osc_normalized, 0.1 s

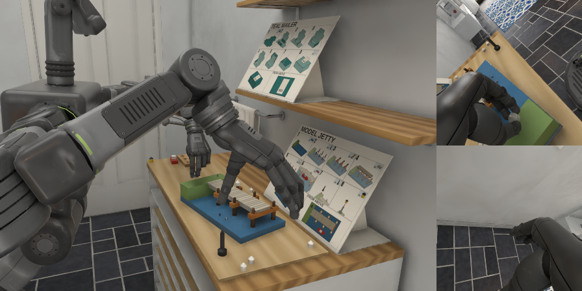R 399 -422 1053, 0 0 -100, 91 -42 0, 96, tips 15 -12 123, 21 106 124, 4 106 125, -13 107 122, -28 104 102. L 369 218 869, -1 0 -100, -7 100 0, 7, tips 15 -33 125, 24 -55 126, 6 -55 125, -10 -40 61, -21 -40 55. Base. Camera 242 -919 1295, 18 95 -27, 98 -18 0

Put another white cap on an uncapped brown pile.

[0.000, 0.000, 0.000, 0.000, 0.000, 0.000, -1.00, 0.000, 0.000, 0.000, 0.000, 0.000, 0.000, 0.000, 0.000, 0.000, 0.000, 0.000, 0.000, 0.000, 0.000, 0.000, 0.104, -0.121, 0.010, -0.001, 0.006, 0.028, 1.00, 0.003, -0.010, -0.006, -0.001, 0.006, -0.003, 0.002, 0.007, 0.000, 0.000, -0.003, -0.009, 0.000, 0.000, 0.000, 0.000, 0.000, 0.000]
